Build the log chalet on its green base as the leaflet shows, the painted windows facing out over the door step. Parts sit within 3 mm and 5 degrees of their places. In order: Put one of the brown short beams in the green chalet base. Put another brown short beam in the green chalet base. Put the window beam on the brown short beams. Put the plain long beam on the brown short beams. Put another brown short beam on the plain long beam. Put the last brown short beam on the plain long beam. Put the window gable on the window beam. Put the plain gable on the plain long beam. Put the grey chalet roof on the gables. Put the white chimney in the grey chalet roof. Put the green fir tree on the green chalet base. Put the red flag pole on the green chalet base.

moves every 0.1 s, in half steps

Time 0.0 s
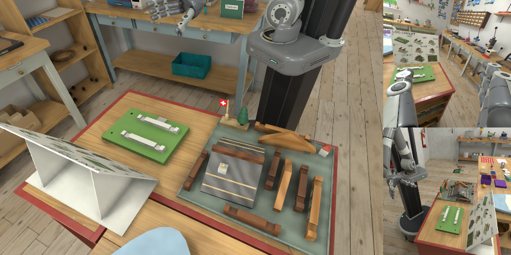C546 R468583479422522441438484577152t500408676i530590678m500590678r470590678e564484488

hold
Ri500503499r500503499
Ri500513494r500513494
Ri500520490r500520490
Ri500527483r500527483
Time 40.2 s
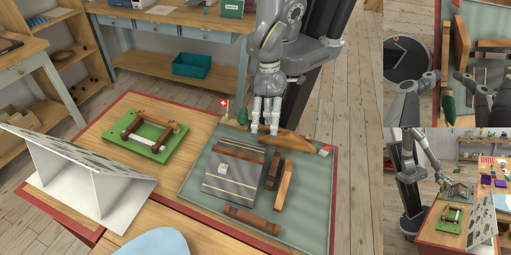C546 R562642391516596478457487411026t500474676i530625656m500524678r470622659e553488457

R502524502
hold
hold
hold
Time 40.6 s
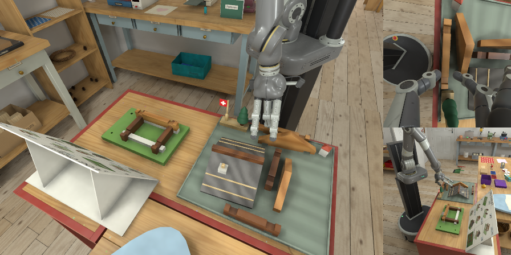C546 R562643392516596478457486411026t500474676i530625656m500524678r470622659e550490454

hold
R500518500
R500534502
R500536500
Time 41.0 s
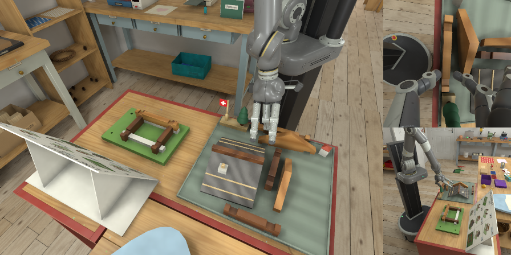C546 R562648392516596478457487411026t500474676i530625656m500524678r470622659e547492451

R500528502
R502516502498500500500
hold
hold
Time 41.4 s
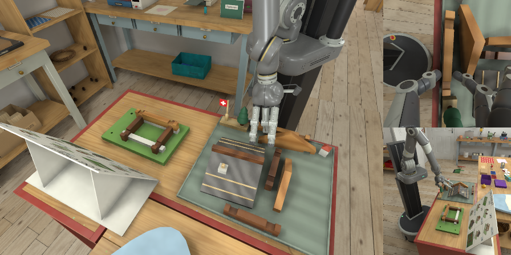C546 R562651392516596477457486411026t500474676i530625656m500524678r470622659e544494447

hold
Rt500504500m500497500r500502498
Rm500496500
Rt500505500
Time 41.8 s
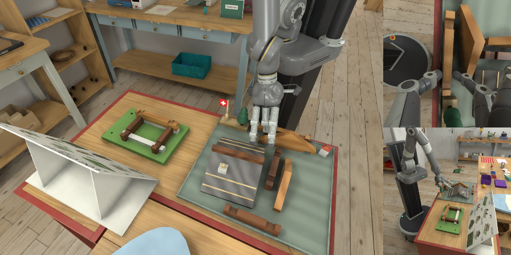C546 R562651392516596477457486411021t500477676i530625656m500521678r470621660e545494447

Rt500504500m500496500r500503497
Rt500504500m500496500
Rt500501500m500499500
Rt500507497i500496503m500489496r500502498
Rt500514494i500493506m500479491r500498501
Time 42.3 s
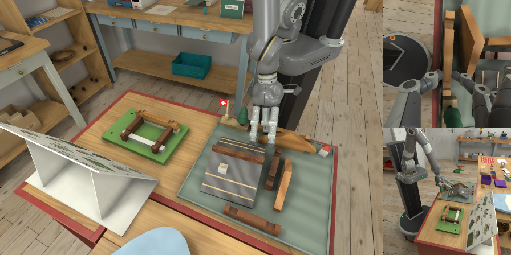C546 R562651392516596477457486411015t500480676i530623658m500518678r470620661e545494447

Rt500518492i500493506m500472487r500495504
Ri500492506m500474488r500493505
Rt500518493i500492506m500473488r500495504
Ri500492506r500497502
